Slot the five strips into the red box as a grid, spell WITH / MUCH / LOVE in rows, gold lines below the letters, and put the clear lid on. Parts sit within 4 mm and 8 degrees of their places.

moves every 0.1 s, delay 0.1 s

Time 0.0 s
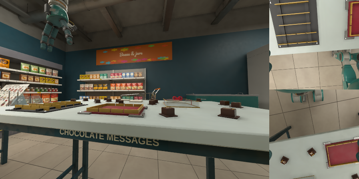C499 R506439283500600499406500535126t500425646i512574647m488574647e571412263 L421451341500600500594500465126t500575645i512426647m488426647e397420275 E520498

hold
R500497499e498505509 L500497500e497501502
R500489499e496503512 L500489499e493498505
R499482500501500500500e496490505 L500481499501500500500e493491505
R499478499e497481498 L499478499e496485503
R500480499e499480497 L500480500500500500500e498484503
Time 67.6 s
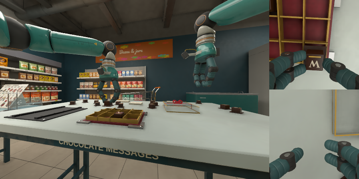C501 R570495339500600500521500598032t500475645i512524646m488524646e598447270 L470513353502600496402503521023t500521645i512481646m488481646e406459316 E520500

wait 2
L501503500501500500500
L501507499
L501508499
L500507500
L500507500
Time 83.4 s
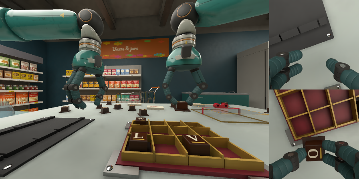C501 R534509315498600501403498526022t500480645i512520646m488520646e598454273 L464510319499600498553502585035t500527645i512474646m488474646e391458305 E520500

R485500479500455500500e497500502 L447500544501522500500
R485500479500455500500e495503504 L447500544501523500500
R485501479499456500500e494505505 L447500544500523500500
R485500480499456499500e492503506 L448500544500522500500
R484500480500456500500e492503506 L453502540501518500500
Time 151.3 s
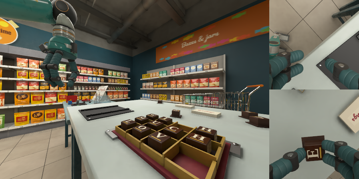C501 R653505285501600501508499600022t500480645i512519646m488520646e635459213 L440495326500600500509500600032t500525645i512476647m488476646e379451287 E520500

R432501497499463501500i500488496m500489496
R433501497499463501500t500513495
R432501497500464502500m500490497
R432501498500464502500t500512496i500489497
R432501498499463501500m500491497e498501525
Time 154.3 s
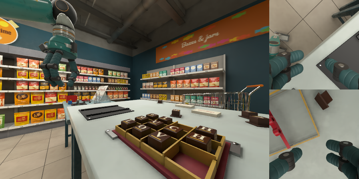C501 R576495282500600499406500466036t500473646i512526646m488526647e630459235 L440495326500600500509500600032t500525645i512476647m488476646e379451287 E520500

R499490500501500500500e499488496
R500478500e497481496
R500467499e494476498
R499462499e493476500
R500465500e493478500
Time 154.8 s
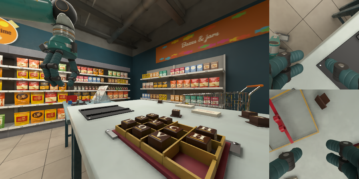C501 R576484282500600500406500466036t500473646i512526646m488526647e628452234 L440495326500600500509500600032t500525645i512476647m488476646e379451287 E520500

R500475500e494482499
R500487500e497490498
R500496499
hold
R500500500
hold
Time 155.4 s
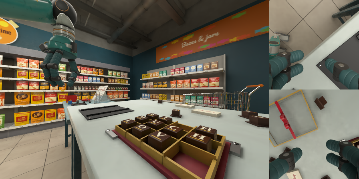C501 R576475282500600500406500466036t500473646i512526646m488526647e626445233 L440495326500600500509500600032t500525645i512476647m488476646e379451287 E520500

hold
E492502
E471506
E439511
E406517
E380522
E367524
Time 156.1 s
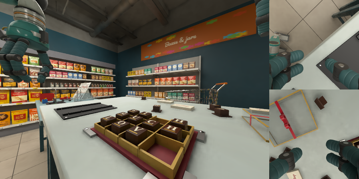C503 R563474296500600500415500447036t500473646i512526646m488526647e622444260 L421494311500600500488500599032t500525645i512476647m488476646e369450259 E508502

E369524
E385521
E414516
E449509
hold
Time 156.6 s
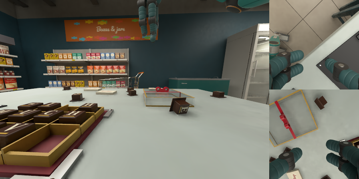C510 R508471319500600500465500406036t500473646i512526646m488526647e577441327 L386491244500600500430500571032t500525645i512476647m488476646e377447172 E470509

hold
hold
hold
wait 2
B498500499
B489501491
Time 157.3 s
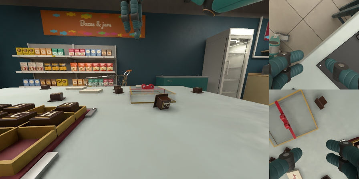C511 R500471320500600500473500404036t500473646i512526646m488526647e568441333 L385491235500600500424500565032t500525645i512476647m488476646e382447161 E466510

B475502479
B460504467
B451506460
B449506459
B455505463
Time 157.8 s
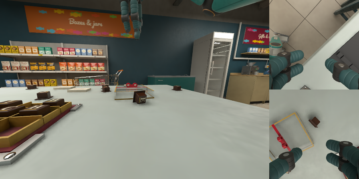C511 R500471320500600500473500404036t500473646i512526646m488526647e568441333 L385491235500600500424500565032t500525645i512476647m488476646e381447161 E466510

B468503473
B484502486
hold
hold
hold
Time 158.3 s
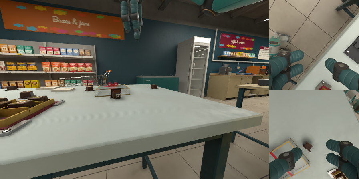C511 R500471320500600500473500404036t500473646i512526646m488526647e568441333 L385491234500600500424500565032t500525645i512476647m488476646e381447162 E466510

hold
hold
hold
hold
E504500
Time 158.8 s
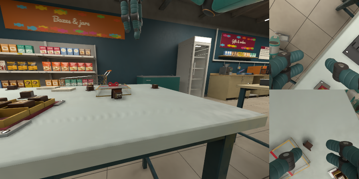C511 R500471320500600500473500404036t500473646i512526646m488526647e568441333 L385491235500600500424500565032t500525645i512476647m488476646e382447161 E466510

E524500
E553500
E580500
E590500
E579500
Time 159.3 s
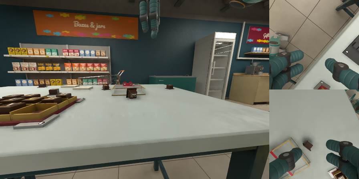C511 R517471318500600500456500410036t500473646i512526646m488526647e586441319 L389491255500600500437500578032t500525645i512476647m488476646e372447184 E476510

E550500
hold
hold
hold
hold
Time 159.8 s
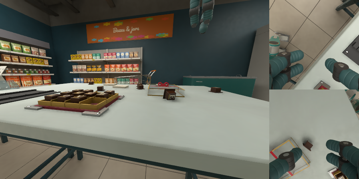C511 R541471310500600500434500425036t500473646i512526646m488526647e608441292 L401491284500600500461500592032t500525645i512476647m488476646e365447220 E492510

hold
hold
R498509504500507500500t500499500i500501500m500501500
R496517509500515500500
R495520510500528500500
R495519510500539501500
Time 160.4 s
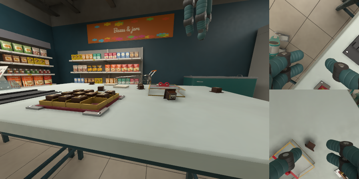C511 R540475313500600500422500437037t500472646i512527646m488527647e608442292 L401491285500600500461500592032t500525645i512476647m488476646e365447221 E492510

R495518509500544501500
R495518509500546500500e498500502
R495518509500546500500e498498501
R495518509500545501500
R495518509500545501500
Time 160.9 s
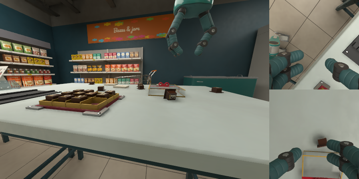C511 R537486318500600500401500517038t500472646i512527646m488527647e607443294 L401491285500600500461500592032t500525645i512476647m488476646e365447221 E492510

R495518509500546501500
R495518509500546501500
R496518509500545501500e497502503
R496518509500545500500e496499503
R495518509500544500500
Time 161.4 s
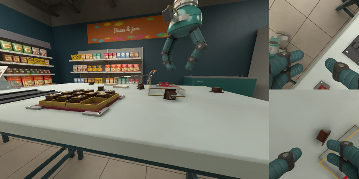C511 R535496323500600500449500586038t500472646i512527646m488527647e605445296 L401491285500600500461500592032t500525645i512476647m488476646e365447221 E492510

R495519509500535501500
R496519508500524501500
R498514504500512500500
R499508501
R500504500
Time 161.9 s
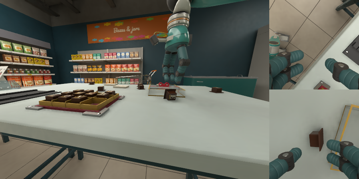C511 R533505326500600500494500600038t500472646i512527646m488527647e603447299 L401491285500600500461500592032t500525645i512476647m488476646e365447221 E492510

hold
hold
hold
hold
R500506498505500501500
R500512498510499501500
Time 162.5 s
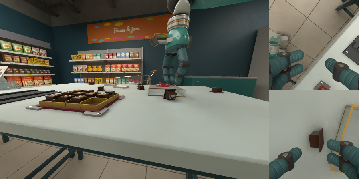C511 R533506326500600501493499600038t500472646i512527646m488527647e603448299 L401491285500600500461500592032t500525645i512476647m488476646e365447221 E492510

R500515498513499501500
R500515498515499501500
R499515498512499501500
R499515500508499501500
R500514502505500501500
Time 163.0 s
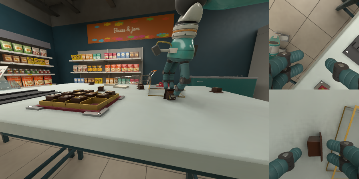C511 R533514326498597524491476597038t500472646i512527646m488527647e607450296 L401491285500600500461500592032t500525645i512476647m488476646e365447221 E492510

R500512502
R500506502500500500500
R500502501
hold
Rt500505500i500496500m500495500
Rt500506500i500495500
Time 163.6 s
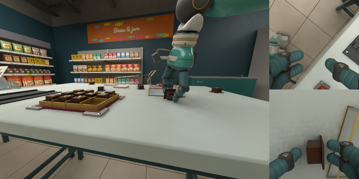C511 R533518327498596526492474596038t500472646i512527646m488527647e607452297 L401491285500600500461500592032t500525645i512476647m488476646e365447221 E492510

Rm500495500
Rt500505500i500495500m500494500
Rt500501500i500499500m500499500
Rt500505498i500497499m500497499
Rt500501500i500497500m500498500
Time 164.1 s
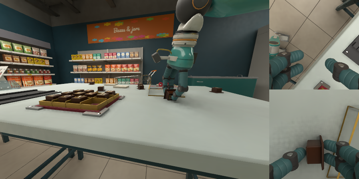C511 R533518327498596526492474596024t500479646i512521646m488520647e607452297 L401491285500600500461500592032t500525645i512476647m488476646e365447221 E492510

Rt500503499i500498500m500497499
Rt500505499i500496500m500495499
Rt500509497i500495498m500494498
hold
Rt500507498
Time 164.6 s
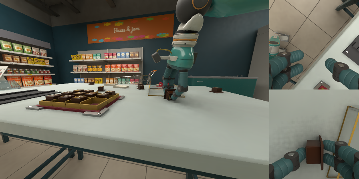C511 R533518327498596526492474596020t500481645i512519646m488519646e607452297 L401491285500600500461500592032t500525645i512476647m488476646e365447221 E492510

R500498499t500505499i500496499m500495499
R499497499e500495499
R499497498
R500497498t500505498i500497499m500496499
R500497497t500503499i500498500m500497500
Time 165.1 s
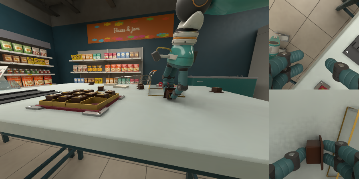C511 R532517326498596526492474596020t500482645i512519646m488519647e607450297 L401491285500600500461500592032t500525645i512476647m488476646e365447221 E492510

R500498495t500502499i500499500m500498499
R500498495498498500500
R500498495497495500500t500501499m500498499
R500498496495492499500i500499500m500499500
R500498496492490498500t500503499i500498499m500498499
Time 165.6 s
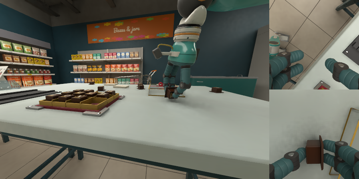C511 R533516324497597524488476596021t500481645i512520647m488519646e608450296 L401491285500600500461500592032t500525645i512476647m488476646e365447221 E492510

R500497497490487498500t500506499i500496499m500496499
R500497498489484497500t500507498i500495498m500495498
R500498499487482495500m500495499
R499498499486480494500t500505498i500496499
R498499500486479492500i500497499m500496499
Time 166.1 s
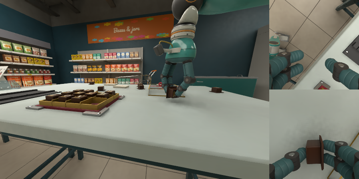C511 R533515322499600504462496592020t500482645i512519646m488519646e605450298 L401491285500600500461500592032t500525645i512476647m488476646e365447221 E492510

R497499501486478491500t500504499
R496500501487477489500t500503499m500497499e469501518
R496501501487476488500i500498499e464500518
R495501501488476487500
R494502501490477486500e461498514
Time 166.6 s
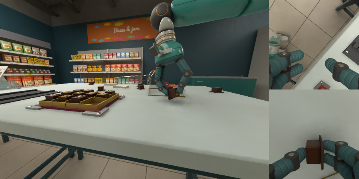C511 R532514321520596481430528566021t500481645i512519646m488519647e590452307 L401491285500600500461500592032t500525645i512476647m488476646e365447221 E492510

R494503501492479486500e459490510
R494502501494480487500t500504499i500497500e460485506
R495503500495482488500m500496499e463482502
R495503500496484489500t500505499e464483500
R496504499497487490500t500504499i500497499e470488499
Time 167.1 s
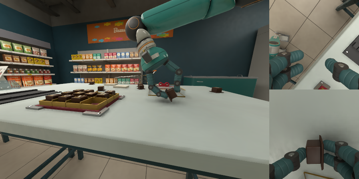C511 R529515322551584481421554529021t500481645i512520646m488519647e569446312 L401491285500600500461500592032t500525645i512476647m488476646e365447221 E492510

R497503499499490492500t500503499i500498499m500497499e476490498
R498502499500493495500t500502499m500498499e483490497
R499503499499495497500t500501500i500499500m500499500
Rt500501500e493495498
R500500501500500500500t500499500i500501500m500501500
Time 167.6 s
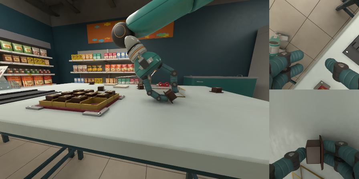C511 R528517321564576488425565513021t500481645i512520646m488519647e557441311 L401491285500600500461500592032t500525645i512476647m488476646e365447221 E492510

Rt500498500i500502500m500502500
R499499500t500497500i500504500m500504500e498497499
R498498500t500496500i500505500m500505500e495495498
R496496500t500495500i500503500e494493497
R494493501i500502500e494494497
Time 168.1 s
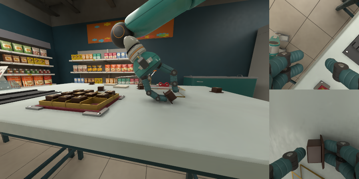C511 R528516322564576488425565513028t500478646i512523647m488523647e555439310 L401491285500600500461500592032t500525645i512476647m488476646e365447221 E492510

R492490502e493494497
R491489501
R490487501t500497500i500502500m500502500
R494484501e495488494
R499481501500500501500
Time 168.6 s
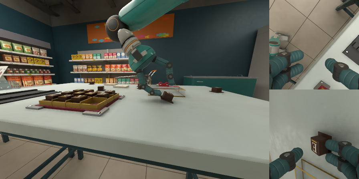C511 R523511322564576489425565513034t500474646i512525647m488525647e551436308 L401491285500600500461500592032t500525645i512476647m488476646e365447221 E492510

R502487500502500508500
R504497499503500514500
R505500499503500517500
R504500499503500519500
R504500499503500519500
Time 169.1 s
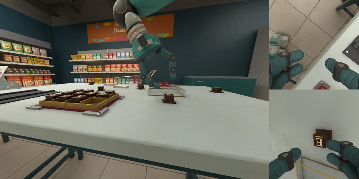C511 R524506322550586491415550515038t500472646i512527647m488527647e562430306 L401491285500600500461500592032t500525645i512476647m488476646e365447221 E492510

R504501499503500519500e541497490
R504501499503500519500
R504500499503500519500
R505501499503500518500
R505502500503500516500
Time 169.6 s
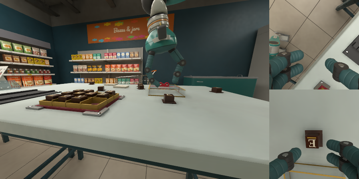C511 R525507322516599497403516517038t500472646i512527647m488527647e585430300 L401491285500600500461500592032t500525645i512476647m488476646e365447221 E492510

R503501500502500510500
R501501500
hold
R500501500
hold
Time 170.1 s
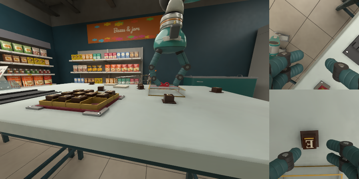C511 R526507322500600500401500517038t500472646i512527647m488527647e595433297 L401491285500600500461500592032t500525645i512476647m488476646e365447221 E492510

hold
hold
R503500499t500501500i500499500m500499500
R506501499
R506503499
R504505499
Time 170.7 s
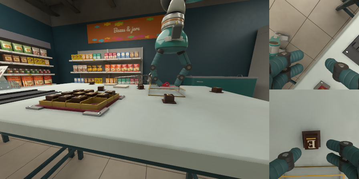C511 R528508322500600500402500517037t500472646i512526647m488526647e596433296 L401491285500600500461500592032t500525645i512476647m488476646e365447221 E492510

R502505499
R501505500
R500504500
hold
R500501500
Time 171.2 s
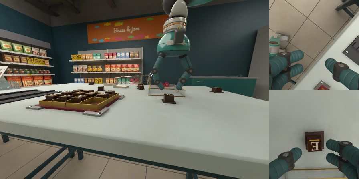C511 R529510321500600500402500517036t500472646i512526647m488526647e597434296 L401491285500600500461500592032t500525645i512476647m488476646e365447221 E492510

hold
hold
hold
R500506500
R500512500t500501500i500499500m500499500
R500514500t500505499i500497499m500496499
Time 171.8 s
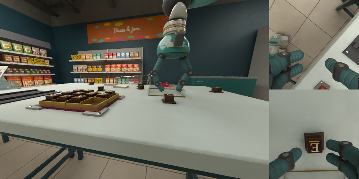C511 R529512321500600500402500517036t500472646i512526647m488526647e597435297 L401491285500600500461500592032t500525645i512476647m488476646e365447221 E492510

R499513500t500504500i500497500m500496500e498503503
R499509500t500505500i500495500m500495500e498499501
Rt500505500m500495500
R500501500i500495500
Rt500508497i500495498m500494498
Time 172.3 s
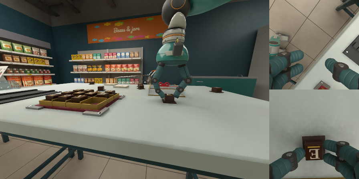C511 R528517321500600500402500517026t500478646i512521647m488521647e596436298 L401491285500600500461500592032t500525645i512476647m488476646e365447221 E492510

Rt500515494i500489496m500489496
Rt500518492i500487495m500486495
R500498500t500515494i500489496m500488496
R500490500t500516494i500488496m500487496
R500482500i500487496m500486495
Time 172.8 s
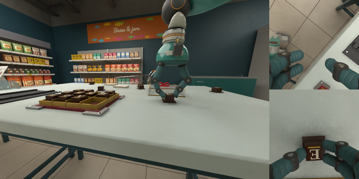C511 R528516321500600500402500517022t500480645i512520646m488520646e596436298 L401491285500600500461500592032t500525645i512476647m488476646e365447221 E492510

R495479499t500516494
R489479497
R479483495499500500500
R469489492
R460494490500501500500e465490511
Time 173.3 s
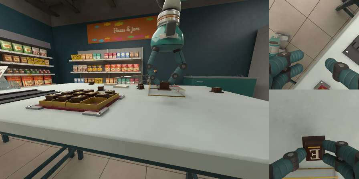C511 R522506320500600499402500517022t500480645i512520646m488520646e593432298 L401491285500600500461500592032t500525645i512476647m488476646e365447221 E492510

R454498488e458489511
R450499487e455493511
R449500487499501501500e453497510
R449500488e453498507
R450500488e452499504
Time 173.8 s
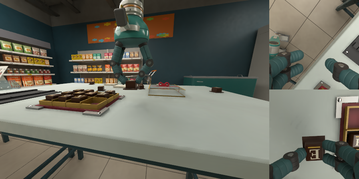C511 R495505313500600499402500519022t500480645i512520646m488520646e570428304 L401491285500600500461500592032t500525645i512476647m488476646e365447221 E492510

R454500488e456500501
R460501489500501500500e462501499
R472503493e473503499
R483504496e484504500
R493505499500500501500e494503501
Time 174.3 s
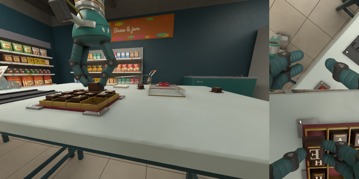C511 R474506308500600499402501520022t500480645i512520646m488520646e548428304 L401491285500600500461500592032t500525645i512476647m488476646e365446221 E492510

R498505500
R500504500
hold
R500501500
hold
hold
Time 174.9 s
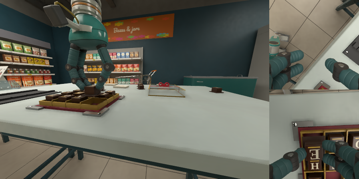C511 R473508308500600499402500520022t500480645i512520646m488520646e546430304 L401491285500600500461500592032t500525645i512476647m488476646e365447221 E492510

hold
R501504500
R501507500501500499500
R501508500
R500507500
R500507500
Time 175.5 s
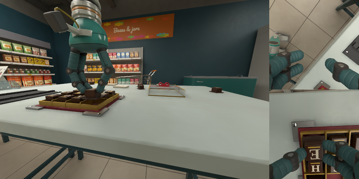C511 R473510307500600500402501520022t500480645i512520646m488520646e545430305 L401491285500600500461500592032t500525645i512476647m488476646e365447221 E492510

R500507500
R500506500
R500505500
hold
hold
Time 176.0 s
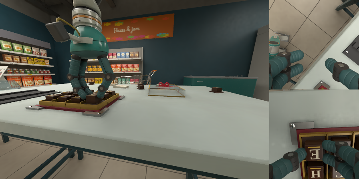C511 R474514308501600500402501520022t500480645i512520646m488520646e545432306 L401491285500600500461500592032t500525645i512476647m488476646e365447221 E492510

hold
R500501500t500508498i500494498m500493498
Rt500500501i500499500m500499500
Rt500499500i500502500m500502500
Rt500498499i500503500m500503500
hold
